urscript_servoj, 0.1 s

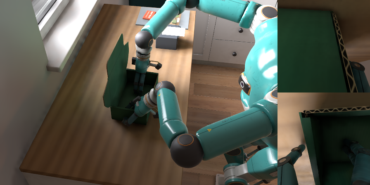R joints 119 48 -92 86 96 -74 -24, 569 -86 19, 5 0 -100, 7 100 0, 100, tips 0 -59 146, 12 59 147, -12 59 147. L joints 98 59 -77 114 38 -76 -7, 603 129 17, 67 2 -75, 5 100 7, 5, tips 0 13 128, 12 -10 129, -12 -9 131. Torso joints 366. Base. Camera 403 896 951, 13 -70 -71, -99 -17 -1
servoj([2.0770, 0.8372, -1.6113, 1.4962, 1.6827, -1.2961, -0.4110]) # right
rq_move(52) # right
set_thumb([0.000, -0.059, 0.146]) # right
set_index([0.012, 0.059, 0.147]) # right
set_middle([-0.012, 0.059, 0.147]) # right
servoj([1.7068, 1.0214, -1.3523, 1.9890, 0.6546, -1.3264, -0.1192]) # left
rq_move(245) # left
set_thumb([0.000, 0.013, 0.128]) # left
set_index([0.012, -0.010, 0.129]) # left
set_middle([-0.012, -0.009, 0.131]) # left
set_torso([0.366])
set_base([0.000, 0.000, 0.0000])

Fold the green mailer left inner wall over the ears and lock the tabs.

servoj([2.0807, 0.7992, -1.6375, 1.4720, 1.6646, -1.3236, -0.3984]) # right
set_index([0.012, 0.058, 0.149]) # right
set_middle([-0.012, 0.058, 0.147]) # right
servoj([1.6768, 1.0183, -1.3713, 1.9946, 0.5799, -1.3109, -0.0837]) # left
set_thumb([0.000, 0.014, 0.128]) # left
set_index([0.012, -0.011, 0.129]) # left
set_middle([-0.012, -0.010, 0.131]) # left
set_torso([0.365])
